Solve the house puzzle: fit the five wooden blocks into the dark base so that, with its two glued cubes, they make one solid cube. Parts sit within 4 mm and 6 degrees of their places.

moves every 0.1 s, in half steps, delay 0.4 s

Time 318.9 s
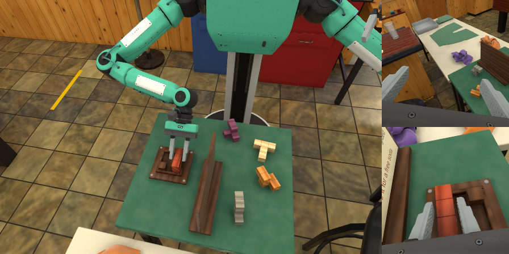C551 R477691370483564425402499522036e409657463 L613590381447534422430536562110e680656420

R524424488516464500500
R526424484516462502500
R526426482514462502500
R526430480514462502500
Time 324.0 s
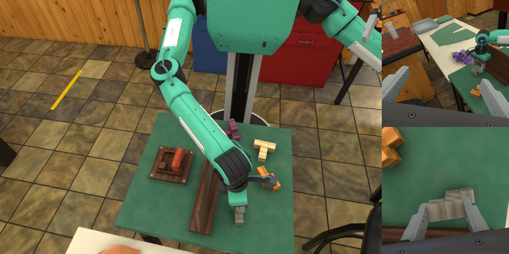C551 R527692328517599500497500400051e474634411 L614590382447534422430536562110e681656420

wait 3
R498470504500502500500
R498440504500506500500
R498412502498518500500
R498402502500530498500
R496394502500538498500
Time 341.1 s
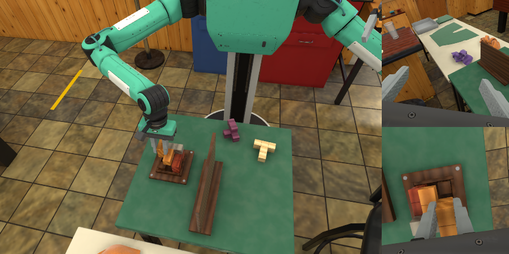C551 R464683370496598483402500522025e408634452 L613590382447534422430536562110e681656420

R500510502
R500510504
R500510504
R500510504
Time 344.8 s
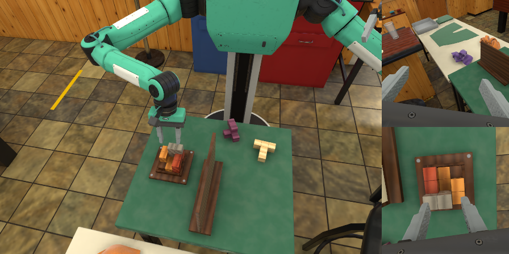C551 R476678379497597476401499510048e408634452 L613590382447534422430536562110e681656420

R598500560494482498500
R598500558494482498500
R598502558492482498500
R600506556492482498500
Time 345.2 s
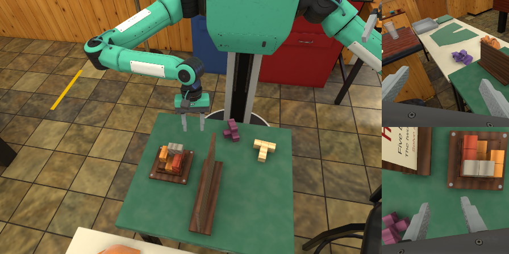C551 R497677391500596470400499498048e414635445 L613590382447534422430536562110e681656420

R594514552492484498500
R566528534494488498500
R534538514e524522488
R510528502500496500500
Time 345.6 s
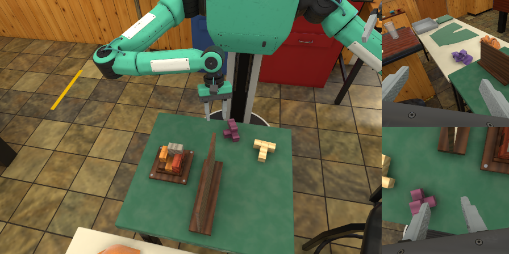C551 R518678403505594466401500485048e426639434 L613590382447534422430536562110e681656420

R500510502500498500500
hold
hold
R498518492
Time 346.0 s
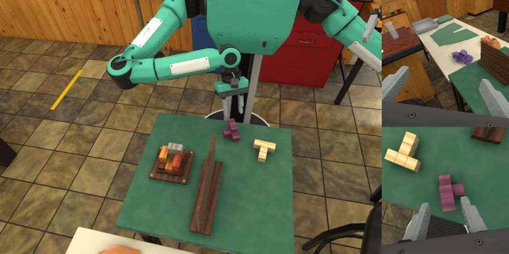C551 R530683408508593463402500478048e433643430 L614590382447534422430536562110e681656420

R496538482502502500500
R498550478
R500548480
R502540486
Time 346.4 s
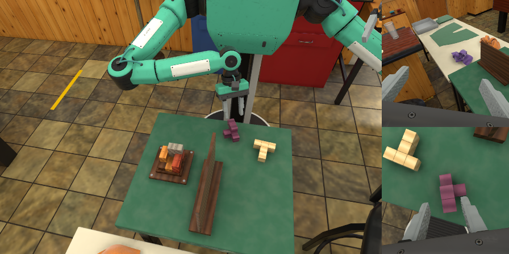C551 R530684408508593463403500477048e433643430 L613590382447534422430536562110e681656420

R502526492
R500514496
R500506500
hold
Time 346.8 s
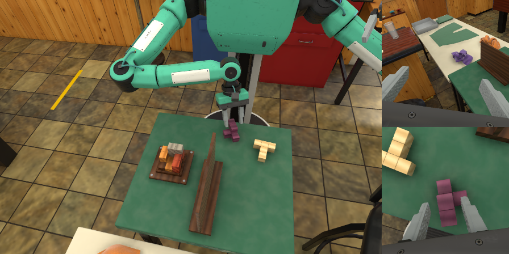C551 R530694404508593464402500478048e433648432 L613590381447534422430536562110e681656420

hold
R498498502500500498460
R498498502500500498460
R498498502500500500465
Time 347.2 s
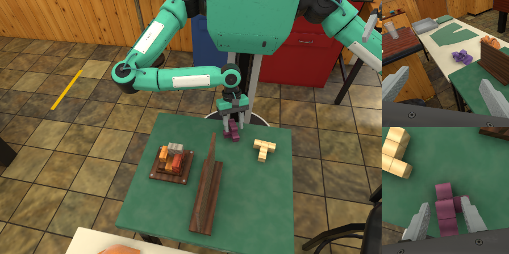C551 R530698402508593464402500478048e434650432 L613590382447534422430536562110e681656420

hold
hold
hold
R496474500498502500500
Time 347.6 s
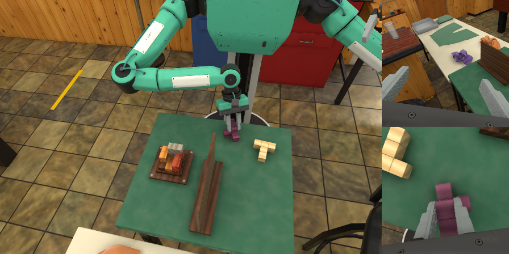C551 R530698402509593464402501478025e433650432 L613590382447534422430536562110e681656420

R492450498498506500500
R480444492500518500500e496470492
R470454486500530500500e494474494
R464460480500538500500
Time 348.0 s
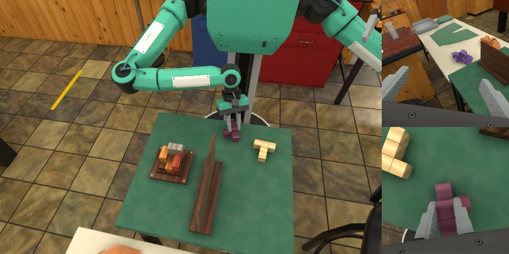C551 R530698402508593464402500478025e434650432 L613590382447534422430536562110e681656420

R460466480500540500500
R460468478500538500500
R458468478500538500500
R458468478500538500500
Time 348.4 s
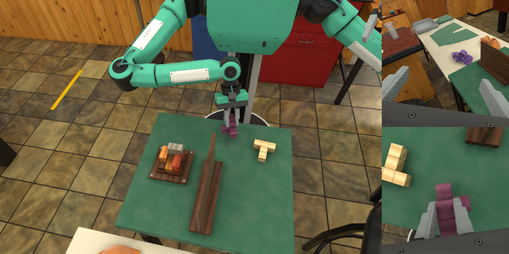C551 R526687400503593463400500493025e433644431 L613590382447534422430536562110e681656420

R458470480500540500500e490468498
R458472478500540500500e488452496
R458472478500538500500e488442496
R458474478500538500500e488446498
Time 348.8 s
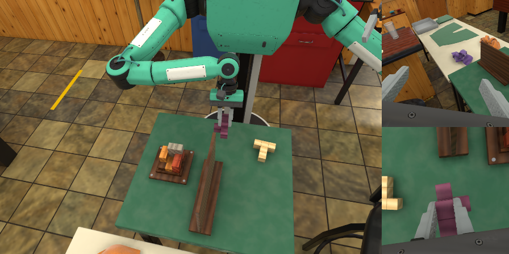C551 R519682395494593463402500518025e432643431 L613590382447534422430536562110e681656420

R456474478500538500500e488444500
R456476478500538500500e492444500
R456478478500538500500e492448502
R454480478500538500500e494450502
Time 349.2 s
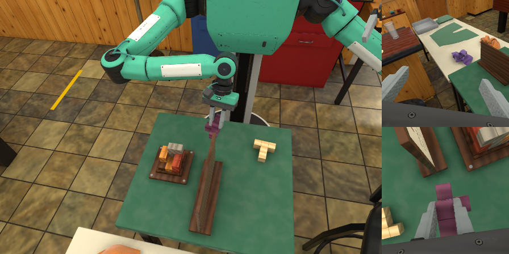C551 R510675389483593467412501548025e429631430 L613590382447534422430536562110e681656420

R454482478500538500500e494464504
R454484476500538500500e496472504
R454484476498538500500e496466504
R454488478500538500500e496472504
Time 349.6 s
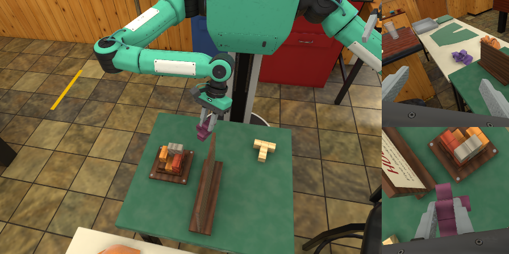C551 R501671384475593473429500570025e427620431 L613590382447534422430536562110e680656420

R454488478500538500500e500470502
R454494476500538500500e500472502
R454494476498538500500e502482500
R454496476500540500500e500496500
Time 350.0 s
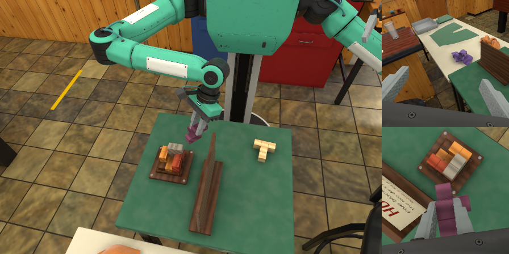C551 R492669379469593480448501585025e426615432 L613591382447534422430536562110e681656420

R454500478500540500500
R456502476500538500500
R456502476500538500500
R456506476500538500500
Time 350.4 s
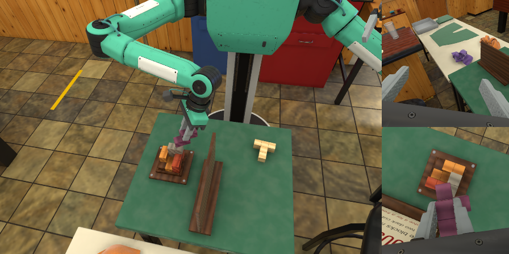C551 R482667373464593491477501597025e426610432 L613590382447534422430536562110e681656420

R460510478498536500500
R472522486498526500500
R484530496500516500500
R494524500
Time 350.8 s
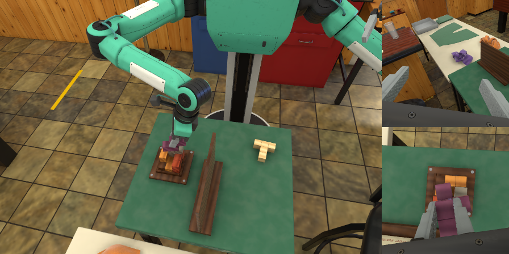C551 R473668368463593502505500600025e426611432 L613590382447534422430536562110e681656420

hold
R500498502498500500500
hold
hold
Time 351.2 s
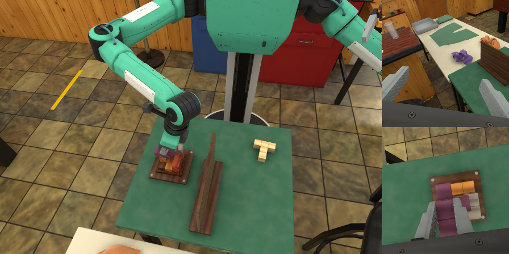C551 R468672365464593507521500598025e427614431 L613590382447534422430536562110e681656420

hold
R498502502
R498504502
R498508504
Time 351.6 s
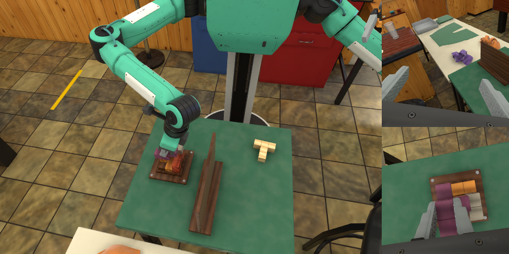C551 R468673364464593507522501598025e427615431 L613590382447534422430536562110e681656420

R500508504
R500510504
R500510502
R498510502
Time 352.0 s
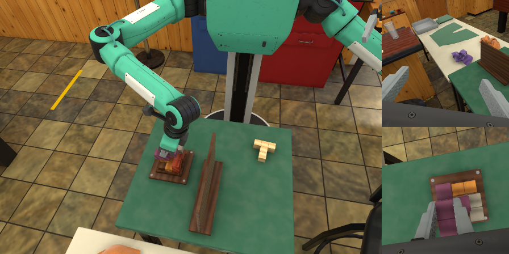C551 R468674364464593507522501598025e427615431 L613590382447534422430536562110e681656420

R498510502
R498510502
R500510502
R500508502
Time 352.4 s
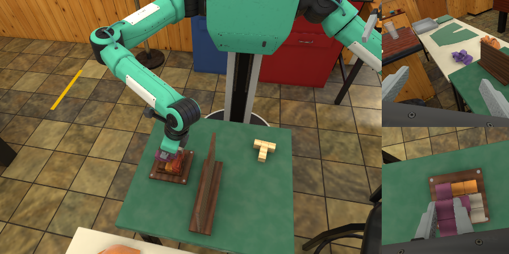C551 R468677364464593507522501598025e427616431 L613590382447534422430536562110e681656420

R500510504
R498510504
R498510502
R498510502
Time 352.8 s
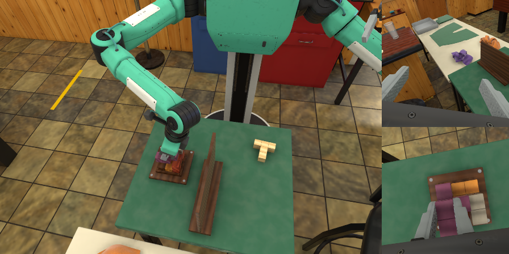C551 R468679364464593507522501598025e427617431 L613590382447534422430536562110e681656420

R500510502
R500510502
R498508502
R498510504
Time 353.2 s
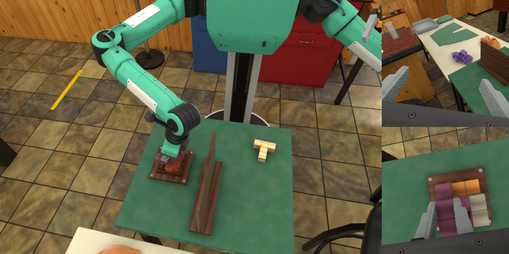C551 R468682364464593507522501598025e427619431 L613590382447534422430536562110e681656420

R498510504
R500510502
R500510502
R500510502
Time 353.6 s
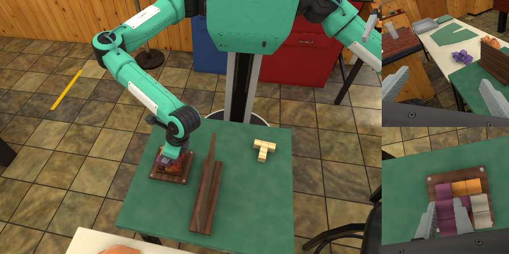C551 R468684364464593507522501598025e427620431 L613590382447534422430536562110e681656420

R498510502
R498510502
R498510504
hold
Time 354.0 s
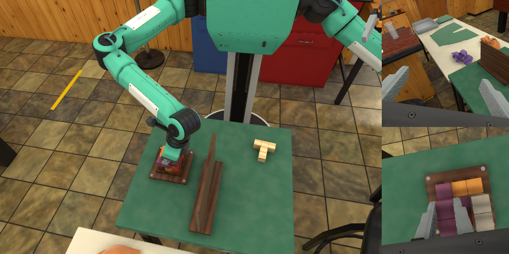C551 R468687364464593507522501598025e427621431 L613590382447534422430536562110e681656420

R498502504502500500500
hold
hold
R498500504500500500511
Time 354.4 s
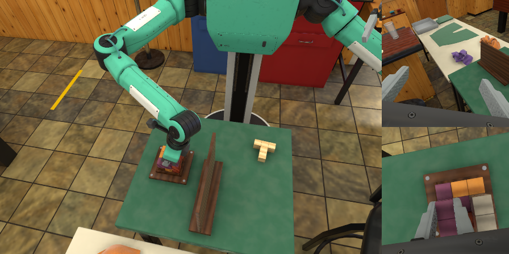C551 R468688364464593507522501598025e427622430 L614590382447534422430536562110e681656420

R500498504
hold
hold
hold
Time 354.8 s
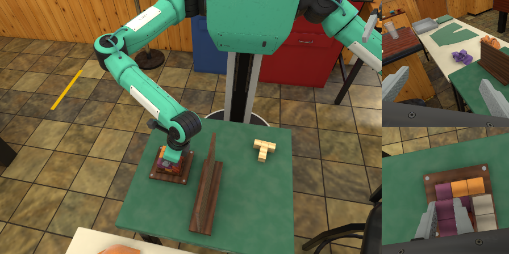C551 R468688364463593508522500598025e428622430 L613590382447534422430536562110e681656420

R508472500
R518448504500498500540
R532438526500488502540
R538444554500476504540
R540456576500468504532e482460516
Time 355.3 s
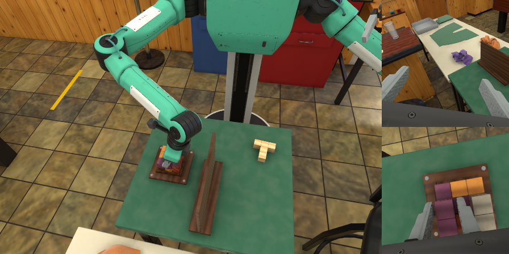C551 R468688364463593508522500598036e428622430 L613590382447534422430536562110e681656420

R538470588502464504500e482450518
R542482590502464504500e490462512
R550486586502464504500
R560490578500464504500e516468492
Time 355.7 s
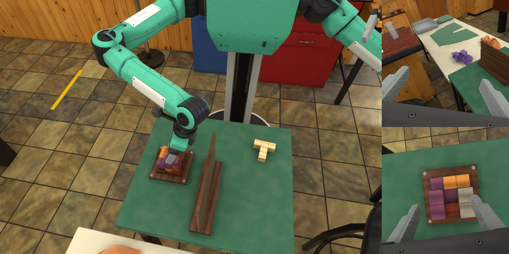C551 R474678369462592505513501599086e427617431 L613590381447534422430536562110e681656420

R570490570500464504500e528456482
R580492562500464504500e544466470
R586496556500464504500
R590498548500464504500
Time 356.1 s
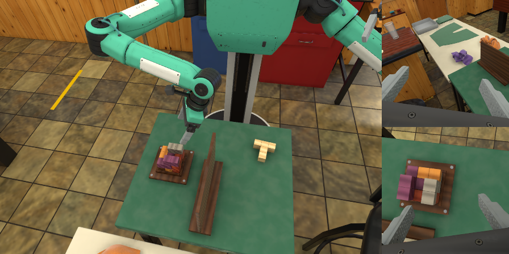C551 R485673389459591493484500599099e425607433 L613590382447534422430536562110e681656420

R592500540498462504500
R596502532498462504500
R598504526498464504500
R600508516498464504500e594500458
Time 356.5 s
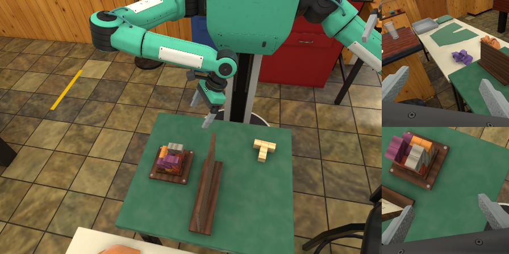C551 R501671401459589481459500591099e436602426 L613590382447534422430536562110e681656420

R600514508496464502500e594502464
R600520496496464502500e590506470
R598526484496464502500
R594530472496462502500
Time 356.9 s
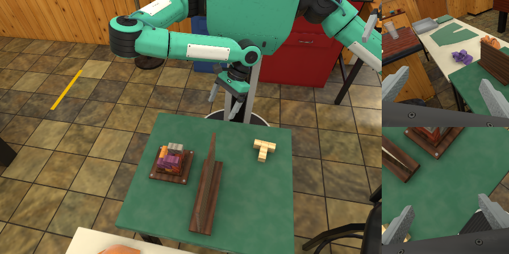C551 R522672407462587469436500577099e455602416 L613590382447534422430536562110e681656420

R590534464496462502500
R584542460496464500500
R576548460496466500500
R548548466496474500500e532540494
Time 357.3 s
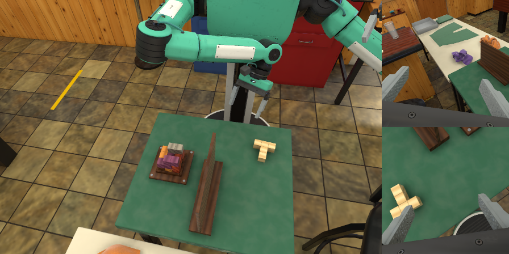C551 R543677405470586458419500558099e474604411 L613590382447534422430536562110e681656420

R518546476498486500500e510540496
R500528488498494498500
R496510498
hold
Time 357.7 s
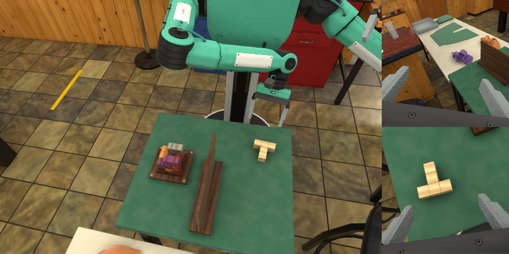C551 R560686397480584450407499536099e485610409 L614590382447534422430536562110e681656420

hold
R492516490
R486534476500502500500
R482544470
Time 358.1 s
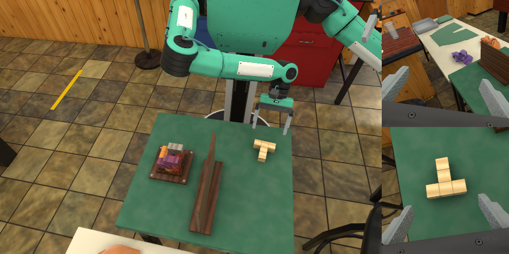C551 R561691394483584448405500532099e485613409 L613590382447534422430536562110e681656420

R484544472
R490536480
R494524488
R496512494
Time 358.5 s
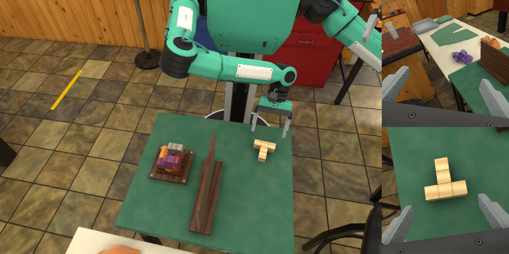C551 R560696391482584449405500533099e483617409 L613590382447534422430536562110e681656420

hold
R498500500
hold
R500498502500500500460
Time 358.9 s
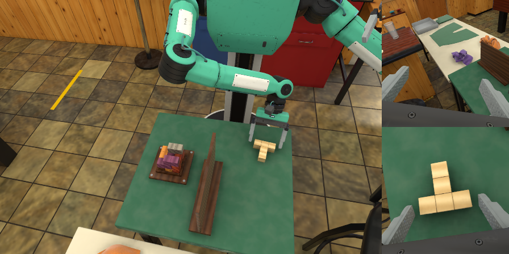C551 R558703387482584449406500533099e482620409 L613590382447534422430536562110e681656420

R498498502500500500460
R498498502500500500460
R498498504500500500460
R498498504500500500490
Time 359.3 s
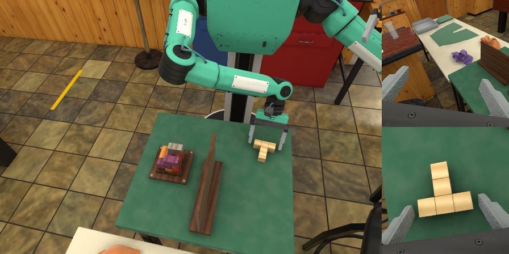C551 R558704386482584449406500533098e482620409 L613590382447534422430536562110e681656420

R498498502500500500490
R498498502500500500490
hold
hold
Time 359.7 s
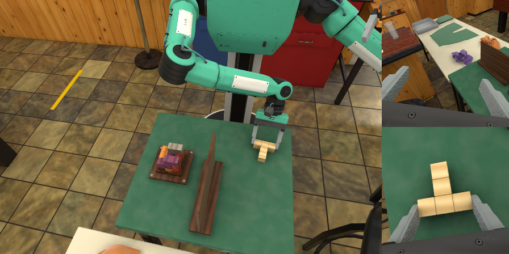C551 R558704386482584449406500533076e482620409 L613590382447534422430536562110e681656420

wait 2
R496472504
R490446508498496500500
R474428520498482500500e456444506
R458428536500470500500e432434514
R446430544500464500500e416434522
R442436546500464500500e406442528
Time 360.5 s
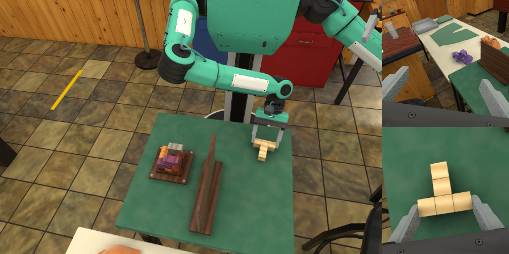C551 R557698387483584448405500532076e480617409 L614590381447534422430536562110e681656420

R438436544500462500500e400444538
R436442544502462500500e394448548
R430448540500462500500e386456560
R422452532500464500500e378458574
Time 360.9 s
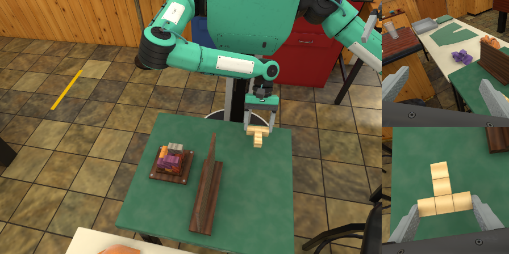C551 R547684394495583445400500508076e464604413 L613590382447534422430536562110e681656420

R414462526500464500500e374470588
R410468518500462500500e374480604
R410476510500462500500e380488614
R408484502500462500500e390496622
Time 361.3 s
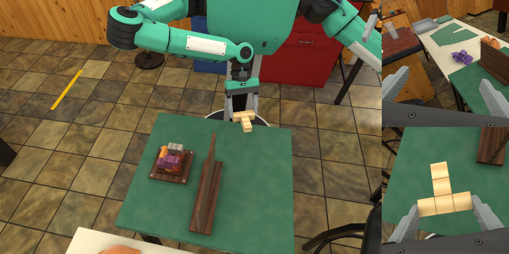C551 R535674401509584446401500484076e447596421 L614590382447534422430536562110e681656420

R406490494500462500500e404500624
R406494490500464500500e418504620
R408498484500464500500e440508604
R410500478498462500500e454512590
